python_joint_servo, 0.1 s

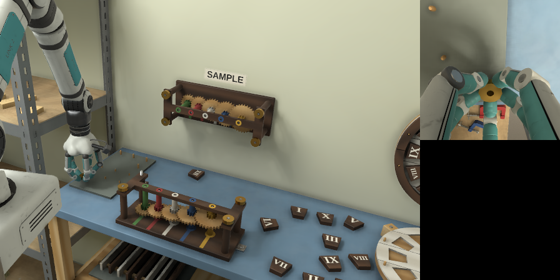R joints -5 44 107 0 29 -105, 563 46 46, 0 0 -100, -34 94 0, 22, tips 0 -18 146, 17 -5 146, 12 16 146, -11 16 147, -17 -6 146. Torso joints 778. Base. Camera -422 -462 688, 90 10 -43, 14 -99 6
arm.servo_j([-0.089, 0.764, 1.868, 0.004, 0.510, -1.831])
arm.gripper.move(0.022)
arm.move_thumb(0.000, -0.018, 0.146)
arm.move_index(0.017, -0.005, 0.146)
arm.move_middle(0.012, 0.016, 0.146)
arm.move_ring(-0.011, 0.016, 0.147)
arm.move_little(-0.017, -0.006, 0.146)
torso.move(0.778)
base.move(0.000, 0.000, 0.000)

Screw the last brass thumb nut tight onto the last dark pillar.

arm.servo_j([-0.087, 0.693, 1.889, 0.002, 0.561, -1.853])
arm.gripper.move(0.007)
arm.move_thumb(0.000, 0.001, 0.135)
arm.move_index(-0.008, 0.001, 0.130)
arm.move_middle(-0.004, -0.006, 0.130)
arm.move_ring(0.005, -0.006, 0.130)
arm.move_little(0.004, 0.003, 0.131)
